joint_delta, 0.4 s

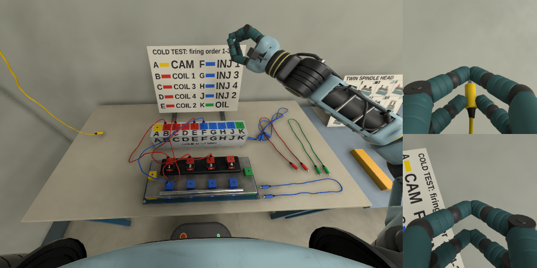R joints 64 62 -54 120 29 -20 75, 584 -117 1271, 79 60 10, 14 -35 93, 0, tips 19 -4 129, 19 6 130, -19 5 130, -19 -5 130. L joints 90 90 -56 99 60 -10 148, 549 478 1486, 91 -6 42, -24 -89 39, 0, tips 19 5 130, 19 -6 130, -19 -11 131, -19 14 131. Torso joints 722. Base. Head -2 52. Camera 128 -2 1415, 61 -2 -79, -4 -100 0

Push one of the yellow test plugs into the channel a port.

R500500500500500499500500t500526482i500460466m500462466r500538466 L441680500617719438402500t500490495i500515492m500518491r500481492 B500500500 E500500
